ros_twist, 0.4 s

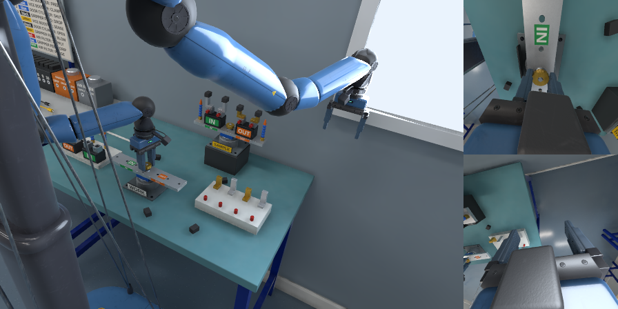R 625 -511 319, 0 0 -100, 0 -100 0, 94. L 339 73 100, 0 0 -100, 99 -16 0, 33. Base. Camera -370 -573 779, 77 34 -55, 46 -88 10

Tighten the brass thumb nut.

right_twist: {linear: {x: 0.000, y: 0.000, z: 0.000}, angular: {x: 0.00, y: 0.00, z: 0.00}}
right_gripper: {position: 0.094}
left_twist: {linear: {x: -0.001, y: 0.000, z: -0.001}, angular: {x: 0.00, y: 0.00, z: -1.96}}
left_gripper: {position: 0.000}
cmd_vel: {linear: {x: 0.000, y: 0.000}, angular: {z: 0.000}}
